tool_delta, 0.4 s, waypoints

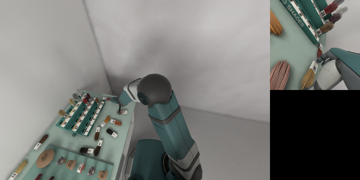R -151 696 428, 15 94 29, -89 0 46, 63, tips 16 -6 124, 15 101 125, 6 43 71. Base. Head 13 50. Camera 715, 0 77 64, 100 0 0

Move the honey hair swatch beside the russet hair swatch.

R500500504507524531485t500504501i500496501m500500500
